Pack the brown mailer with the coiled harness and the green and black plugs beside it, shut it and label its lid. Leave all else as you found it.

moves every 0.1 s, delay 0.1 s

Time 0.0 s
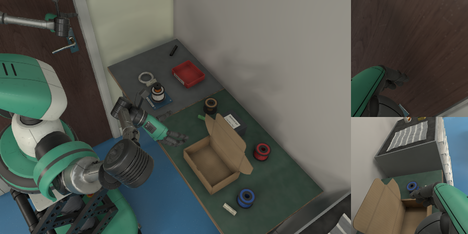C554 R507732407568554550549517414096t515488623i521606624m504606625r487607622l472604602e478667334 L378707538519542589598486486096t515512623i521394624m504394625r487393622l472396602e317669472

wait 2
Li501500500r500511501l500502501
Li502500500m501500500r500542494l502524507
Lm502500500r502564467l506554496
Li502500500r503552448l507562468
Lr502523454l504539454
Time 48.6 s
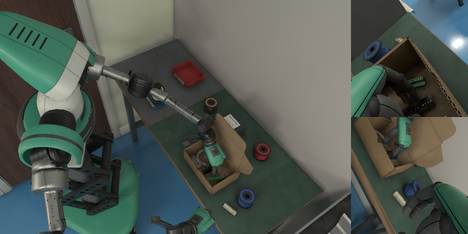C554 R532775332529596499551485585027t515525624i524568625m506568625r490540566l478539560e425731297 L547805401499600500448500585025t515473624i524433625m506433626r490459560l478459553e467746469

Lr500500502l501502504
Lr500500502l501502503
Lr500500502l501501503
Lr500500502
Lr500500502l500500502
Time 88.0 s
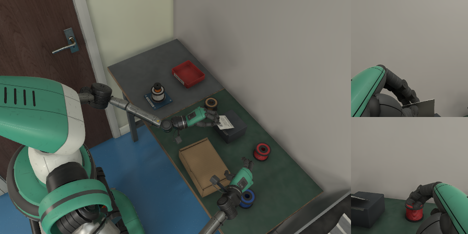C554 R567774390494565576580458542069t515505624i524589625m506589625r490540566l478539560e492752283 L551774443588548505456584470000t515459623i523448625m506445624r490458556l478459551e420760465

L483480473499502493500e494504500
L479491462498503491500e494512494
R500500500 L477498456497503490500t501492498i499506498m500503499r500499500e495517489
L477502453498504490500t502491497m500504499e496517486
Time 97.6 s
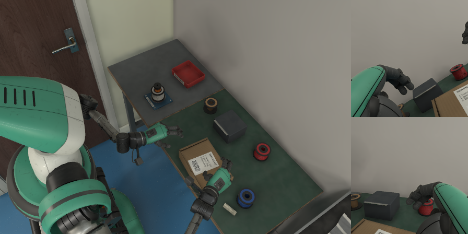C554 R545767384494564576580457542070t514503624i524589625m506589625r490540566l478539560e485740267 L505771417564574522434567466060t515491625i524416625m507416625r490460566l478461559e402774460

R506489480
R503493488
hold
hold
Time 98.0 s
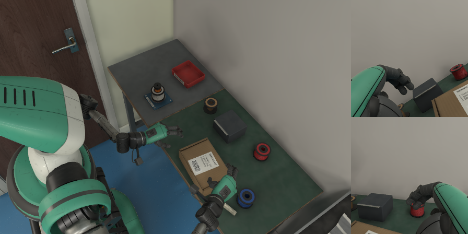C554 R548763377494564576580457542070t515504624i524589625m506589625r490540566l478539560e482733262 L505771417564574522434567466060t515491625i524416625m507416625r490460566l478461559e402774460

R500500500
hold
hold
hold
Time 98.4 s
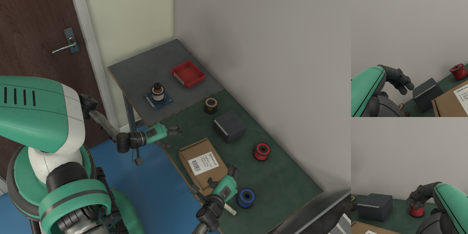C554 R548763377494564576580458542070t515504624i524589625m506589625r490540566l478539560e482733262 L505771417564574522434567466060t515491625i524416625m507416625r490460566l478461559e402774460

hold
L499500500
hold
hold
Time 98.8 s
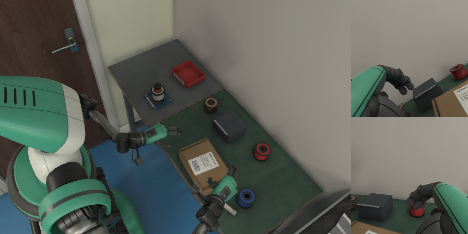C554 R548763377494564576580458542070t515504624i524589625m506589625r490540566l478539560e482733262 L505771417564574522434567466060t515491625i524416625m507416625r490460566l478461559e402774460

hold
hold
hold
hold
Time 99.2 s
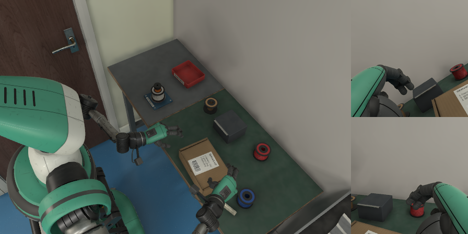C554 R548763377494564576580458542070t515504624i524589625m506589625r490540566l478539560e482733262 L505771417564574522434567466060t515491625i524416625m507416625r490460566l478461559e402774460

done
